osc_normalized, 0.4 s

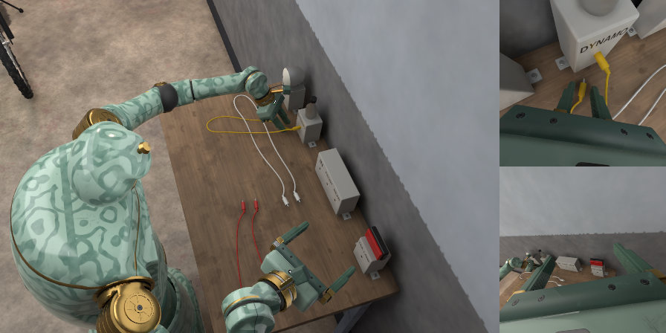R 480 -259 433, 88 41 -25, 41 -91 -4, 110. L 649 352 23, 44 -38 -81, -65 -76 0, 29. Base. Camera 241 -530 1226, 17 52 -84, 95 -30 0

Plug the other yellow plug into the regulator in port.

[0.000, 0.000, 0.000, 0.000, 0.000, 0.000, -1.00, -0.003, 0.000, -0.059, 0.000, 0.000, 0.000, 0.47, 0.000, 0.000, 0.000]
